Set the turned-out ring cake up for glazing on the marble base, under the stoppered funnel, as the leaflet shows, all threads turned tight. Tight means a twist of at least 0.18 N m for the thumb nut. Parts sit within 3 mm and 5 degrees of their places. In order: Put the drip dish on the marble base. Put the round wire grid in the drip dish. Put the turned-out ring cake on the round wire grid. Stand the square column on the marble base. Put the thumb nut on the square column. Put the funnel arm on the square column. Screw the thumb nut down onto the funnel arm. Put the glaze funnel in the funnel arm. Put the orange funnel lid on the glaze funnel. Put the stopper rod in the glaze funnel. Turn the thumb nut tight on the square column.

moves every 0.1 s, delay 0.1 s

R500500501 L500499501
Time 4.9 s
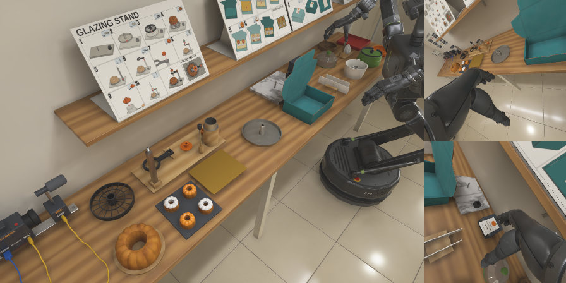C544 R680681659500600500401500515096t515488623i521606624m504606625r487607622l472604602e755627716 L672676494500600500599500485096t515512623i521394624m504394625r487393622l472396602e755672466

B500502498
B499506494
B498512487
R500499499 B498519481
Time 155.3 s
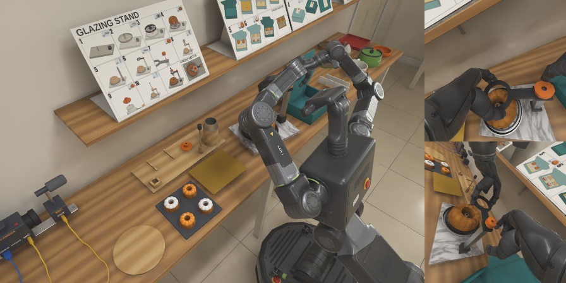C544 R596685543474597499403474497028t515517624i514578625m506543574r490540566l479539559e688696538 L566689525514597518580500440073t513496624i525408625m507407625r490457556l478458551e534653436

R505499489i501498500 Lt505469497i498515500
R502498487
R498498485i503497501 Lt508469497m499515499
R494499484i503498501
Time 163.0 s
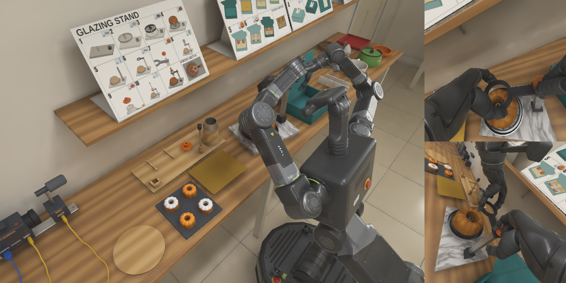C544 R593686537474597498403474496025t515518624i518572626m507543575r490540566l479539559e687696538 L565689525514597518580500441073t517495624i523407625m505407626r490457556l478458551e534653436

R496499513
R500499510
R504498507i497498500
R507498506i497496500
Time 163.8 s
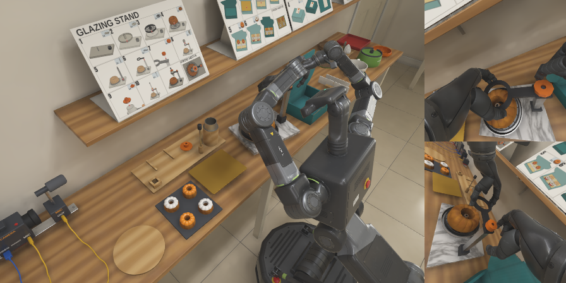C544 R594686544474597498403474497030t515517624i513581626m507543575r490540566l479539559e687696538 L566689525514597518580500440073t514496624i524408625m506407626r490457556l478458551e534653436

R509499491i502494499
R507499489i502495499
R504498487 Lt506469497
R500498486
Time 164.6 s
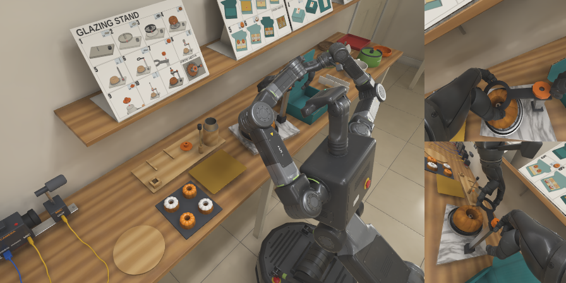C544 R598686538474597499404474497023t515517624i516568624m507543574r490540566l479539559e690697537 L565689525514597518580500440073t514495624i523408625m505407626r490457556l478458551e533653436

R487500499i500508501 Lt501469496
R488500503i499511501
R489500507i499511501
R491499510i498510501 Lt499470496
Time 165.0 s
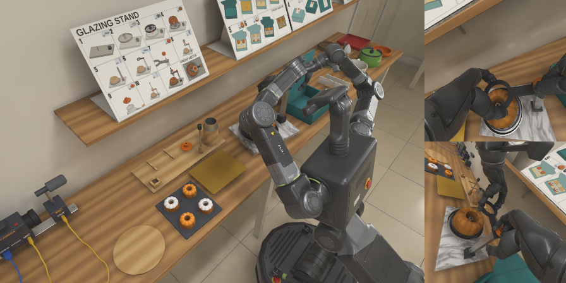C544 R593686537474597498403474496025t515518624i518572625m507543575r490540566l479539559e687695538 L566689525514597518580500440073t518495624i523407625m505407625r490457556l478458551e534652436

R496499512i497507500
R500499511i498501500
R504498509i498498499
R507498506i498496500
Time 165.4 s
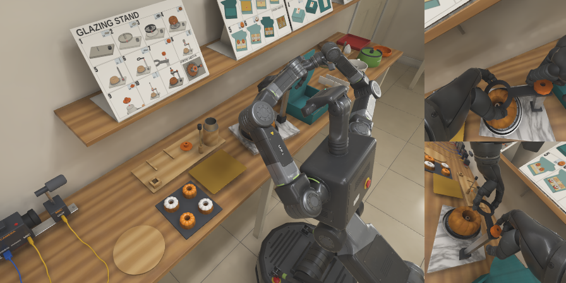C544 R591686541474597498403474496031t515517624i515584626m507543575r490540566l479539559e685695539 L566689526514597518580500440073t516495624i524407625m506407625r490457556l478458551e534652436

R510498504i499494499
R512499502i500494500
R510499500i501493500
Ri501494500
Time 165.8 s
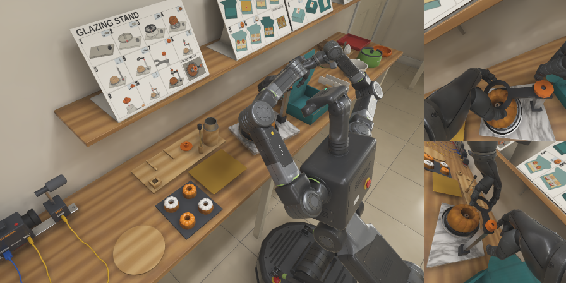C544 R594686544474597498403474497030t515517624i514581625m507543575r490540566l479539559e687696538 L566689525514597518580500440073t514496624i524408625m506407625r490457556l478458551e534652436

Ri501494500
Ri501494499
Ri501494499
R501498498i502494500
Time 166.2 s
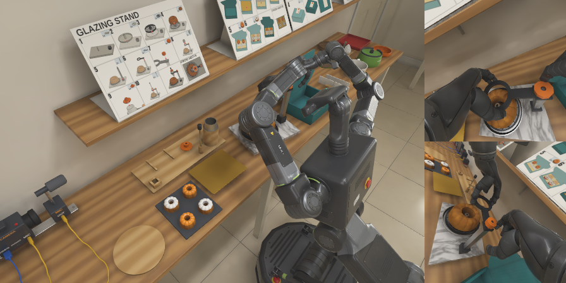C544 R595686544474597499403474497028t515517624i514578625m507543575r490540566l479539559e688696538 L566689525514597518580500440073t513496624i524408625m506407625r490457556l478458551e534652436

Ri502496500 Lt505469497
hold
R500499498
hold
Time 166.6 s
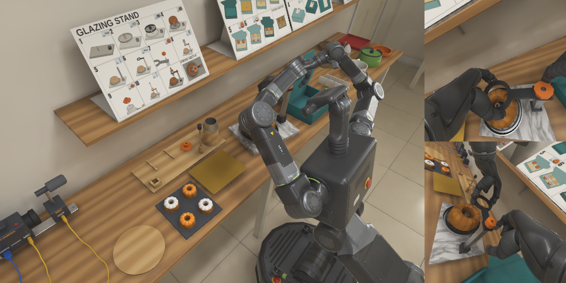C544 R596686544474597499403474497027t515517624i515575625m507543575r490540566l479539559e688696538 L566689525514597518580500440073t513496624i524408625m506407625r490457556l478458551e534652436

Ri501498500 Lt506468497
R502499497
R505499495501499500500
R508499492i501498500
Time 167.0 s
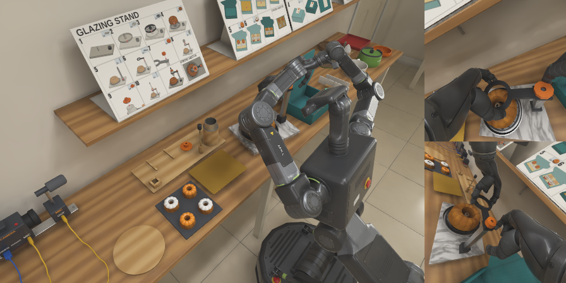C544 R596686544474597499403474497027t515518624i515575625m507543575r490540566l479539559e689696537 L566689525514597518580500440073t513496624i524408625m506407626r490457556l478458551e534652436

R508499489i501499500 Lt507468497
R505499487
R500499486i501500500
R496499486 Lt509468497
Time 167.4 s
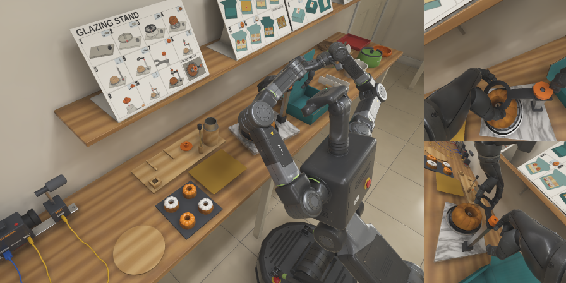C544 R599686541474597499403474497025t515518624i515572625m507543575r490540566l479539559e691697536 L565689525514597518580500440073t512496624i524408625m506407625r490457556l478458551e533652436

R492499488i500504501
R489499491i500507501
R488499495i500506501
R487500497i500509501 Lt502469496i498517500
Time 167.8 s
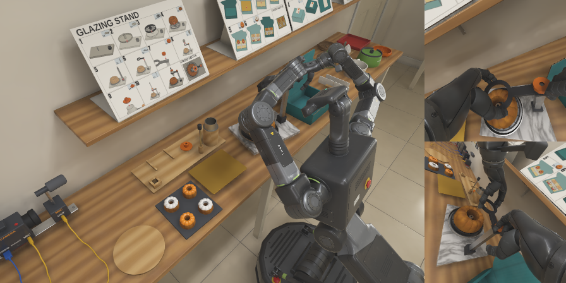C544 R596686537474597499403474496024t515518624i516569625m507543575r490540566l479539559e690696537 L565689525514597518580500440073t518495625i523407625m505407625r490457556l478458551e533652436

R486500502i499512501
R488500507i498512501
R491499510i498511500 Lt500469496
R495499512
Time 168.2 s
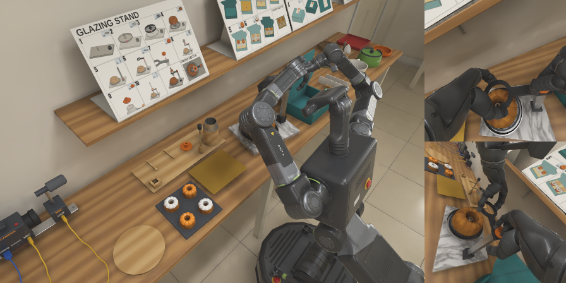C544 R592686538475597499403475495029t515518624i517579626m507543575r490540566l479539559e686696539 L566689525514597518580500440073t518495625i523407625m505408625r490457556l478458551e534652436

R499498511i497502499
R503498509i497498500
R507498507i498496500
R510498505i499493500 Lt499469496i499517500
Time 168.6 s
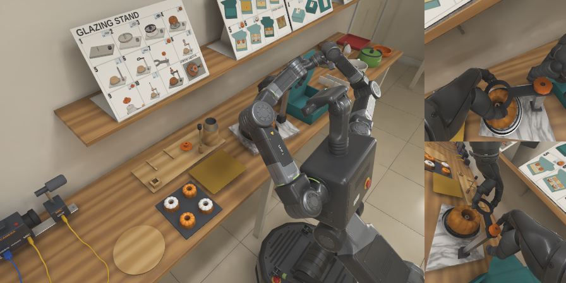C544 R592686542474597499403474496032t515517624i514585625m507543575r490540566l479539559e685696539 L566689525514597518580500440073t517496624i523407625m505408625r490457556l478458551e534652436

R512499502i500492500
R512499499i501491500
R511499496i501493500
R509498494i502493500
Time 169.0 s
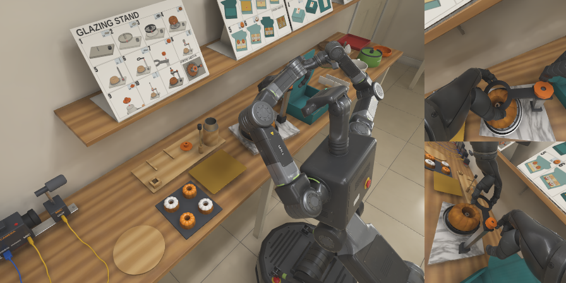C544 R596686544474597499403474496029t515517624i513579625m507543575r490540566l479539559e688696538 L566689525514597518580500440073t513496624i524408625m506407625r490457556l478458551e534652436

Lt505469497i498515501
R502499496i502496499
Ri502497499
Lt507469497
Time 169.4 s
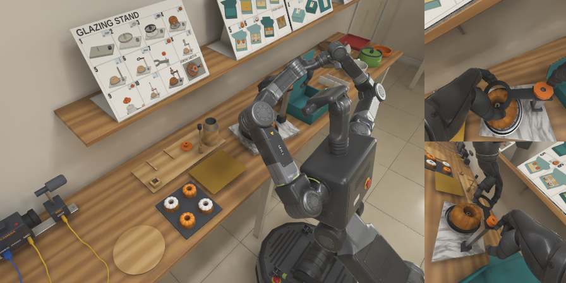C544 R598686543474597499403474496026t515517624i515574625m507543574r490540566l479539559e690697537 L566689525514597518580500440073t512496624i524408625m506407626r490457556l478458551e534652436

Ri501499500
Ri501500500
hold
R500499496i501501501 Lt508468497i498515500
R500499493
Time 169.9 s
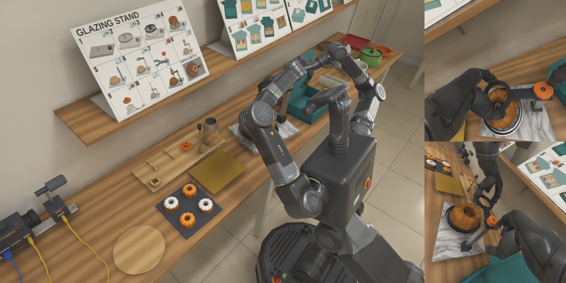C544 R598686543474597499403474496026t515518624i515574625m507543575r490540566l479539559e690697536 L566689525514597518580500440073t512496624i524408626m506407626r490457556l478458551e533652436

R501499491
R501499490
R499499490i502501500
R498499490i502502500 Lt510468497
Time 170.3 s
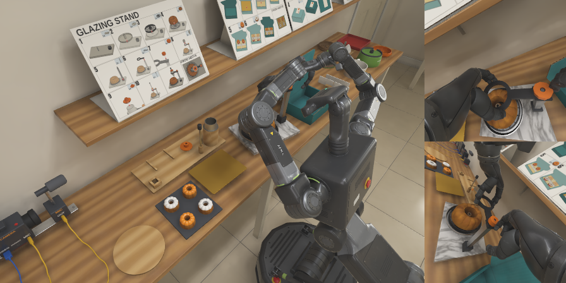C544 R599686541474597499403474497026t515518624i514573625m507543574r490540566l479539559e691697536 L565689525514597518580500440073t512496624i524408625m506407626r490457556l478458551e533652435

R496499489i502504501
R496499489i502506501
R494499489500498500500i502507501
R493500492i501510501
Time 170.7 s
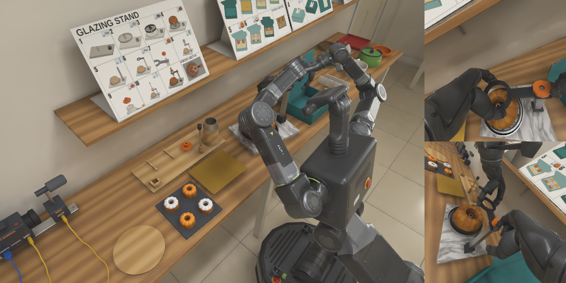C544 R598686538474597499404474497025t515518624i516573625m507543574r490540566l479539559e691697536 L565689525514597519580500440073t517496625i524407625m505408626r490457556l478458551e533652435

R493500496
R493500497i499508500 Lt502469496i498517500
R492499498i499508500
R492499499
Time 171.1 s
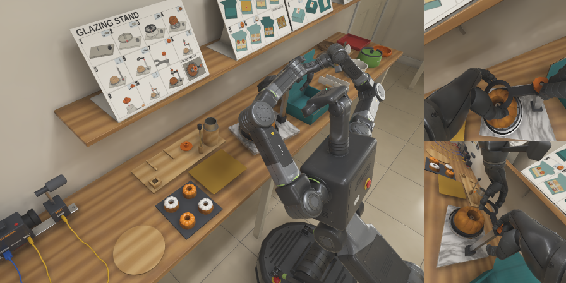C544 R596686536474597499404474495027t515518624i517576625m507543575r490540566l479539559e690696537 L566689525514597518580500440073t519495625i523407625m505408626r490457556l478458551e534652436

R492499500i498506500 Lt501469496
R493499501
R493498502i497505500 Lt500469496
R494498503
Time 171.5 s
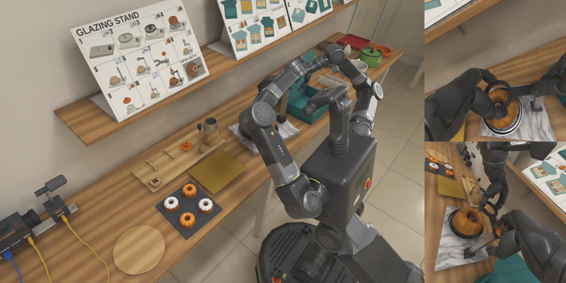C544 R593686536474597499404474495028t515518624i516578625m507543575r490540566l479539559e688696538 L566689525514597518580500440073t518495625i523407625m505408626r490457556l478458551e534652436

R494499504 Lt499469496i499517500
R495499506i498503500
R496499507
R497499507i498499500 Lt498469496
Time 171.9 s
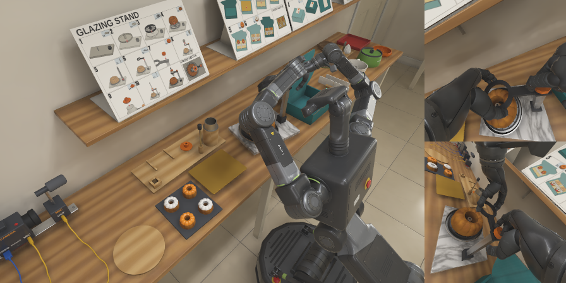C544 R591686538474597499404474495030t515517624i515582626m507543575r490540566l479539559e686696539 L566689525514597518580500440073t518495624i524407625m505408626r490457556l478458551e534652436

R499499505i499497500
R501498506i499496500
R503498505i500495500
R503498505i500494500
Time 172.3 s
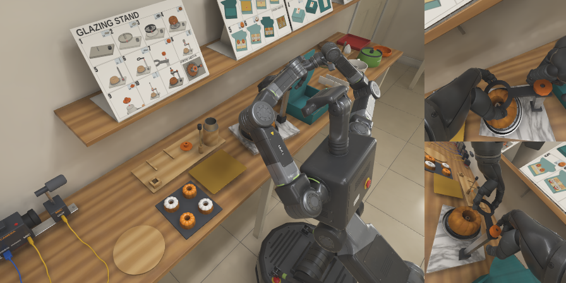C544 R591687541474597499404474495030t515517624i513582626m507543575r490540566l479539559e685696540 L566689525514597518580500440073t516496624i524408625m506408626r490457556l478458551e534652436

R504499504i501493500
R506499503i501491499
R506499502
R507498501i501492499
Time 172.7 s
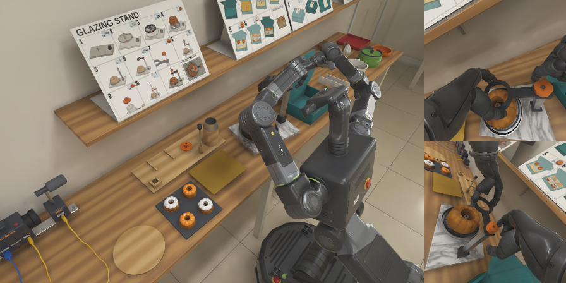C544 R592687543474597499404474496029t515517624i514580626m507543575r490540566l479539559e686696539 L566689525514597519580500440073t515496624i524408625m506408626r490457556l478458551e534652436

R507498500i502491499
R508498499i502490499
R508498498i502488499
R507498498i502486499
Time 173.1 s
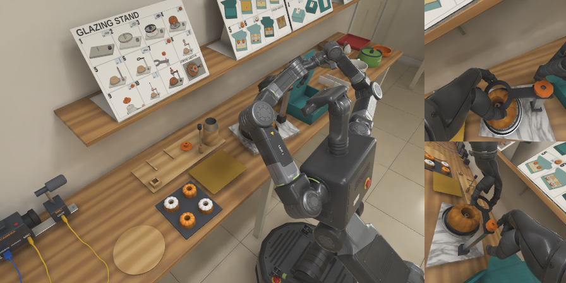C544 R594687544474597499404474496031t515517624i514582625m507543575r490540566l479539559e687696538 L566689525514597519580500440073t515496624i524408625m506408625r490457556l478458551e534652436

Ri502484499
R499498498i502483499 L500499498500500500500
Ri503481498
Ri503483498
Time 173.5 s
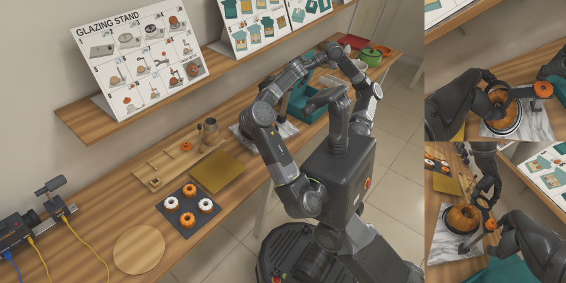C544 R594687544474597499403474496027t515517624i514576625m507543575r490540566l479539559e688697538 L566689525513597519580501440073t514496624i524408625m506408625r490457556l478458551e534652436

R501499496
Ri502491499
Ri502493499
R501496497t500499500i502495499
R501492500i502496499
R500488501501496500500
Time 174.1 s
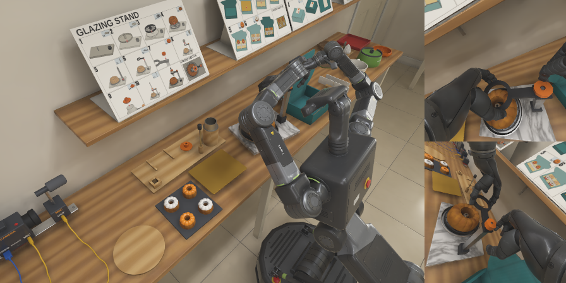C544 R594686544474597499403474496026t515517624i515573625m507543575r490540566l479539559e687696538 L566689525513597519580501440073t514496624i524408625m506408625r490457556l478458551e534652436

R499486499501491499500i501498500
R496488496502485497500i500501501 Lt504468497i498515500
R494491494503479495500i500504501
R493495492504475494500i500506501
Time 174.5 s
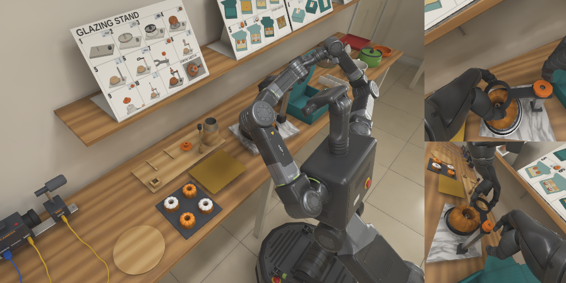C544 R594682545476597498404476486025t515517624i516569625m507543575r490540566l479539559e682695541 L566689525513597519580501440073t514496624i524408625m506408626r490457556l478458551e534652436

R493495490504473494500i500507501 L501498499
R493495489504472494500i500509501
R492495488503472494500i501512501 Lt508468497
R493495485503471494500i501514501e466488507
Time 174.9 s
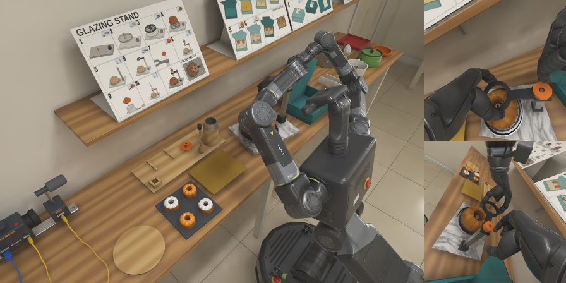C544 R592681544485599497412485455024t515516624i515567624m507543574r490540566l479539559e670692545 L565689525513597519580501440073t510496624i523409625m505408626r490457556l478458551e534652435

R493494483503471494500i501518502e466487505 Lt511468497
R494495488504473494500i500505501e465489504
R493498493503475494500i499498500e466491503 Lt503468496
R494499495503478495500i499495500e473490501
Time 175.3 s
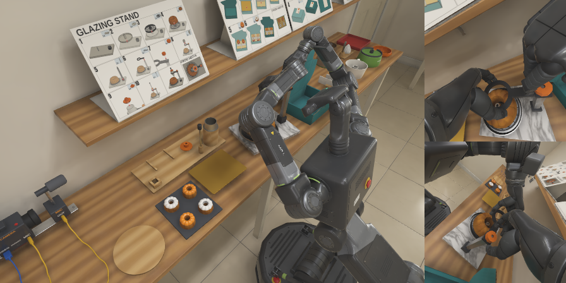C544 R590680539493600497433493426031t515517624i516582626m507543575r490540566l479539559e657688547 L566689525513597519580501439073t516496625i524408625m506408626r490457556l478458551e534652436

R496497496503483496500e485486498
R498497496502489497500e494487497
hold
hold
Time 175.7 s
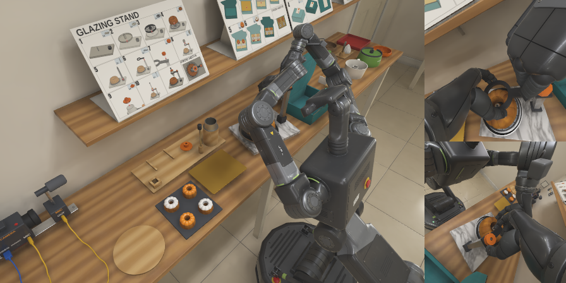C544 R588679538499600500453500412029t515516624i515577626m507543575r490540566l479539559e650683547 L566689525514597519580500439073t515496624i524408625m506408626r490457556l478458551e534652436

hold
hold
hold
R499502501t500502500i500497500 Le501506503
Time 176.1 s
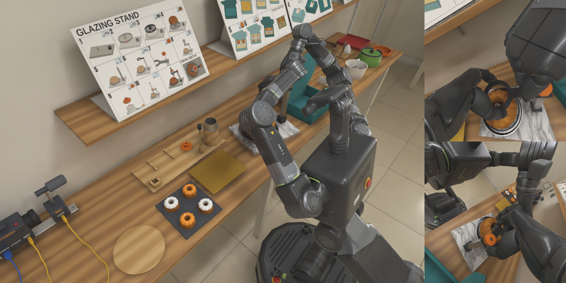C544 R588679538500600500454500411029t515516624i515577626m507543575r490540566l479539559e650682547 L566689525514597519580500439073t515496624i524408625m506408626r490457556l478458551e534652436

R499507503t500503500i500496500e500504502
R498513504t501510498i501490498m500500498r500500498l500500499e505506501
R500511501t500502500i500497500m499500500r501500500l501500500
R501509498t500499500i500502500 Lt502469496
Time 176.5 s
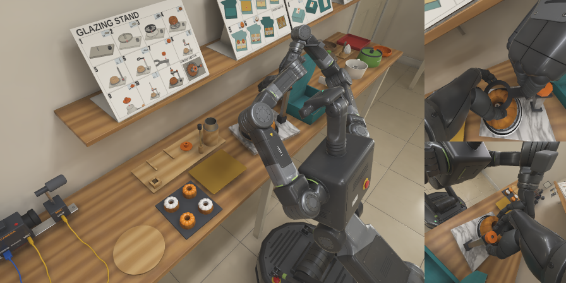C544 R587682540500600500454500411022t515520624i515572625m507543574r490540566l478539559e650684547 L566689525514597519580500439073t515496624i524408625m506408626r490457556l478458551e534653436

Rm500500501r500500501l500500501
hold
hold
hold
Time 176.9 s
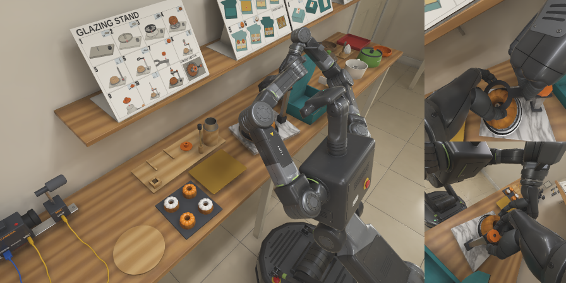C544 R588685540500600500454500411024t515520624i515574625m506543574r490540566l479539560e652685547 L566689525514597519580501439073t515496624i524408625m506408626r490457556l478458551e534653436

hold
Rt500505500i500495500
hold
hold
Rt500504500i500495500
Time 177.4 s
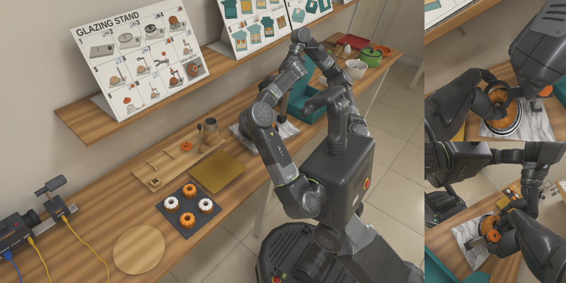C544 R587685540500600500454500411018t515524624i515570625m506543574r490540566l478539560e651685547 L566689525514597519580500440073t515496624i524408625m506408626r490457556l478458551e534653436

Lt501469496
Rt500503500i500498500
Rt500505499i500493498r500500499l501500499
Rt501518495i502481494m500500497r500500497l501500498
Rt503529489i505470488l501500497
Rt504531488i506468487m500500497r500500497
Rt504532488m500500497r500500497l500500497
Rm500500497r500500497
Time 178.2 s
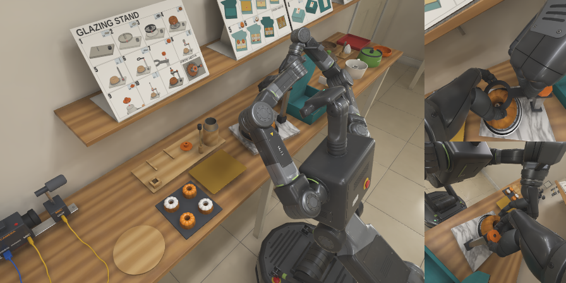C544 R587685540500600500454500411013t515528624i515567625m506543571r490540563l479539557e651685547 L566689525514597519580500440073t515496624i524408625m506408626r490457556l478458551e534653436

Rm500500497r500500497l500500498
Rt504532487m500500497r500500497l501501498
hold
R500499499500502500500m500500497r500501498l500501498
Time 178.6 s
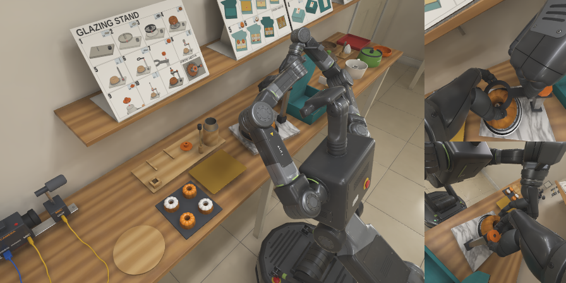C544 R588685540500600500454500411012t515528624i515567625m507543567r490540560l479540554e651685547 L566689525514597519580500440073t515496624i524408625m506408626r490457556l478458551e534653436

R500499499500508500500
R500499499500515500500
R500499498501519500500m500501498r500501498l500501499
R500499499501521500500
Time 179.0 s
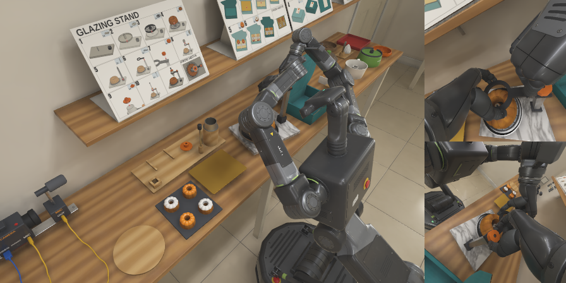C544 R587685540500600500446500416012t513528624i515567625m507543565r490540558l479541552e654685547 L566689525514597519580500440073t515495624i524408625m506407626r490457556l478458551e534653436

R500499499500521500500
R500499499500520501500m500501499r499502499l500500499
R500499499500516501500 Lt500470497m501515499
R500499499501511500500
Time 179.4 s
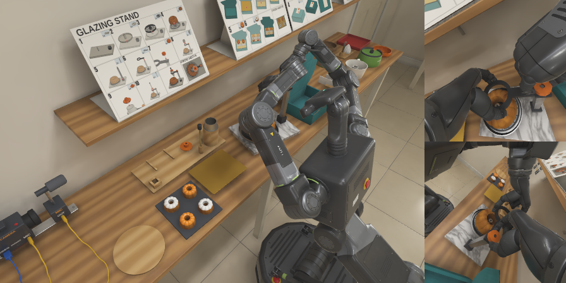C544 R588685540500600499426499433013t511528624i515567625m507545563r490542556l478542551e660686547 L566689525514597519580500440073t515495624i524407625m506407626r490457556l478458551e534653436

R499499499501508500500t510531488
R499499499501507500500
R500499500500508500500
R500499500500508500500t511532487
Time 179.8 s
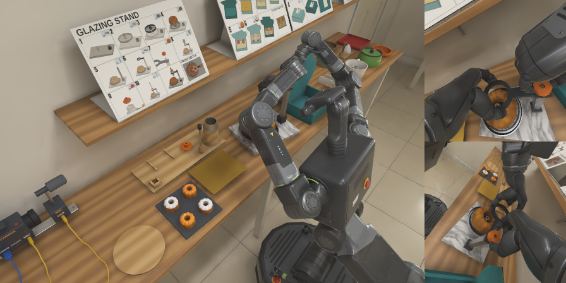C544 R587685539500600500418500443013t511528624i515566625m507545562r490543556l478542551e662687546 L566689525514597519580500440073t515495624i524407625m506407626r490457556l478458551e534653436

R500499499500507500500
R500499499501507500500
R500499499501508500500
R500499500501508500500
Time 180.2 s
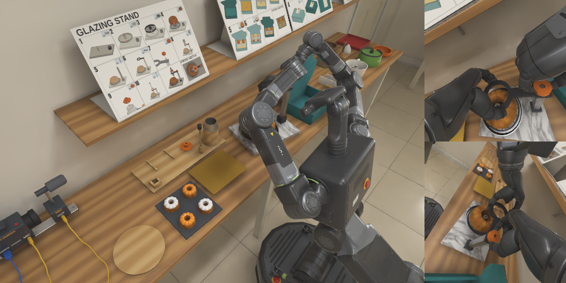C544 R588685539500600500413499450013t511528624i515566625m507545562r490543556l478542551e664687546 L566689525514597519580500440073t515495624i524407625m506407626r490457556l478458551e534653436

R500499500500508500500
R500499500500508500500e506497497
R500499499500499500500t512532487e500500501 L500499498
hold
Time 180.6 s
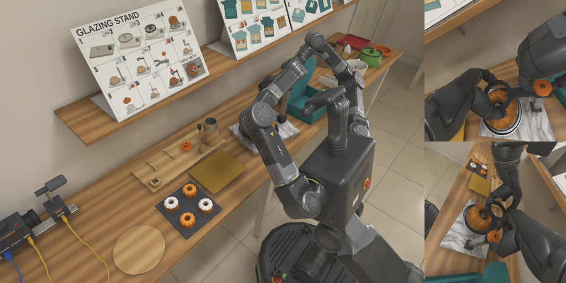C544 R588685540500600500409499459013t511527624i515566625m507545562r490543556l478542551e666687546 L566689525514597519580500440073t515495624i524407625m506407626r490457556l478458551e534653436

hold
hold
hold
R500499499501505500500
R500499499501510500500
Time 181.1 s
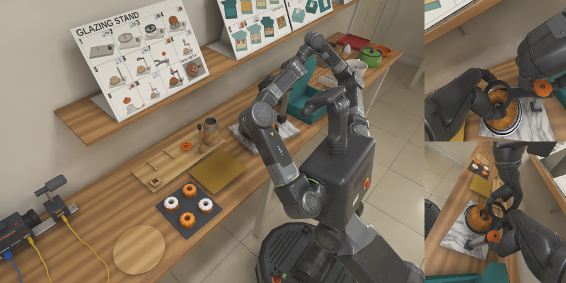C544 R588685539499600500411499455014t512527624i515566625m507545562r490543556l478542551e665687546 L566689525514597519580500440073t514495624i524407625m506407626r490457556l478458551e534653436

R500499499500513500500t512533487i506470488
R500499499500513500500
R500499499500510500500
R500499499500498500500 L500499498
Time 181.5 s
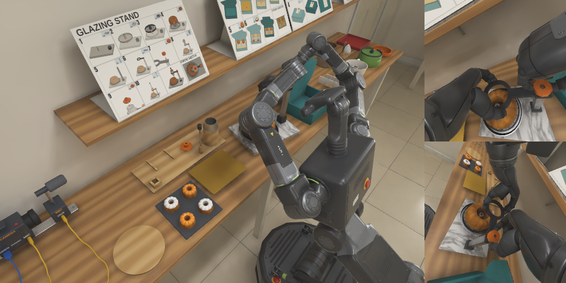C544 R588685539500600500406499467014t512527624i515566625m507545562r490543556l478542551e667687545 L566689526514597519580500440073t514495624i524407625m506407626r490457556l478458551e534653436

hold
R500499499500497500500
hold
Lt503469497
